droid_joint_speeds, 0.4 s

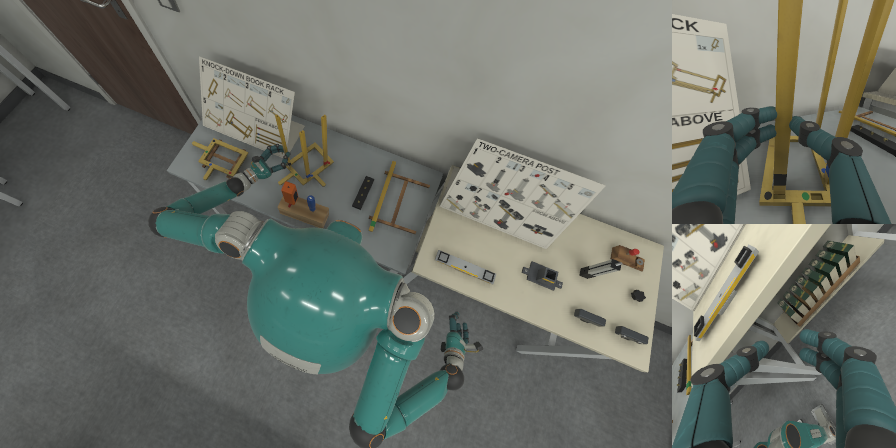R joints -54 6 35 127 -87 38 -110, 120 -468 74, 81 -6 -58, -46 -69 -56, 34, tips 0 -26 145, 12 25 146, -12 25 146. L joints -8 66 -17 103 -139 -30 -78, 439 371 143, 90 -44 1, -44 -90 0, 11, tips 0 14 145, 12 -15 145, -12 -15 145. Torso joints 464. Base. Camera -124 -93 1295, 31 13 -94, 41 -91 1

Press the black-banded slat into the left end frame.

[0.00, 0.00, 0.00, 0.00, -0.01, 0.00, 0.00, 0.73, 0.000, 0.000, 0.000, 0.000, 0.000, 0.000, 0.000, 0.000, 0.000, 0.03, -0.02, -0.05, -0.05, -0.02, -0.03, 0.01, 1.00, 0.000, -0.002, -0.003, 0.000, 0.000, 0.000, 0.000, 0.000, 0.000, 0.000, 0.000, 0.000, 0.000]
